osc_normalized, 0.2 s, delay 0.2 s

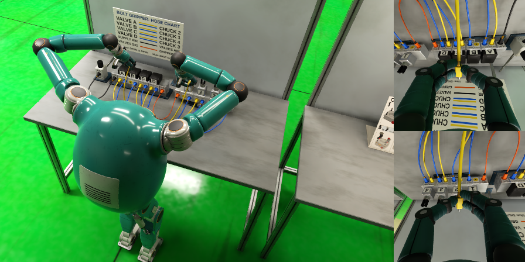R 457 -109 268, 48 -7 -88, 0 100 -9, 5, tips 0 -11 144, 12 9 146, -12 12 146. L 459 235 262, 49 -8 -87, 9 100 -4, 5, tips 0 10 145, 12 -11 146, -12 -13 147. Base. Camera -770 -538 1293, 66 19 -73, 36 -93 8

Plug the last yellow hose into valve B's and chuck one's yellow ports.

[0.000, 0.000, 0.000, 0.000, 0.000, 0.000, 1.00, 0.000, 0.000, 0.000, 0.000, 0.000, 0.000, 0.000, 0.000, 0.000, 0.000, 0.000, 0.000, 0.000, 0.000, 0.000, 1.00, 0.000, 0.000, 0.000, 0.000, 0.000, 0.000, 0.000, 0.000, 0.000, -0.033, 0.064, 0.041]
